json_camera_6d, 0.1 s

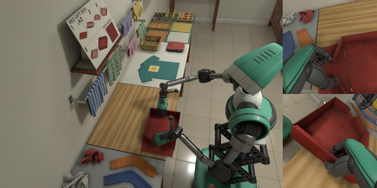R 184 150 1703, 8 67 73, -14 74 -66, 3, tips 17 41 123, 21 59 125, 4 58 124, -12 57 121, -27 59 108. L 132 305 1438, 16 41 90, 98 -16 -10, 47, tips 15 -16 124, 21 -78 125, 4 -78 125, -12 -79 122, -27 -81 110. Base. Camera 1303, -6 -73 -68
{"right": {"position": [0.184, 0.150, 1.703], "rotation": [0.987, 0.050, -0.153, -0.140, 0.737, -0.661], "gripper": 0.003, "thumb": [0.017, 0.041, 0.123], "index": [0.021, 0.059, 0.125], "middle": [0.004, 0.058, 0.124], "ring": [-0.012, 0.057, 0.121], "little": [-0.027, 0.059, 0.108]}, "left": {"position": [0.132, 0.305, 1.438], "rotation": [-0.103, -0.899, 0.425, 0.982, -0.159, -0.098], "gripper": 0.047, "thumb": [0.015, -0.016, 0.124], "index": [0.021, -0.078, 0.125], "middle": [0.004, -0.078, 0.125], "ring": [-0.012, -0.079, 0.122], "little": [-0.027, -0.081, 0.110]}, "base": [0.000, 0.000, 0.000]}

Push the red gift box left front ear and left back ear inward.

{"right": {"position": [0.184, 0.150, 1.703], "rotation": [0.987, 0.049, -0.155, -0.140, 0.738, -0.660], "gripper": 0.000, "thumb": [0.015, 0.075, 0.103], "index": [0.019, 0.033, 0.112], "middle": [0.004, 0.048, 0.119], "ring": [-0.012, 0.054, 0.120], "little": [-0.026, 0.058, 0.108]}, "left": {"position": [0.133, 0.305, 1.441], "rotation": [-0.161, -0.887, 0.434, 0.973, -0.216, -0.079], "gripper": 0.048, "thumb": [0.015, -0.016, 0.124], "index": [0.021, -0.078, 0.125], "middle": [0.004, -0.078, 0.125], "ring": [-0.012, -0.079, 0.122], "little": [-0.027, -0.081, 0.109]}, "base": [0.000, 0.000, 0.000]}
